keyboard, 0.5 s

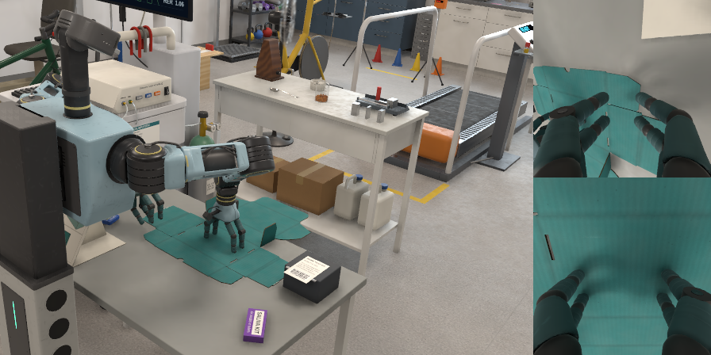R -69 951 1609, 0 100 0, -77 0 64, 101, tips 19 -57 132, 19 59 131, -19 58 131, -19 -57 132. L -306 909 1646, 34 90 -28, -69 43 57, 34, tips 19 25 131, 19 -25 131, -19 -25 131, -19 25 131. Base. Camera 968, 3 41 91, 100 -7 0

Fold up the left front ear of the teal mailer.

R> a1 z5 thumb 0 -4 0 index 0 1 0 middle 0 3 0 ring 0 -5 0 L> d5 f28 s4 e1
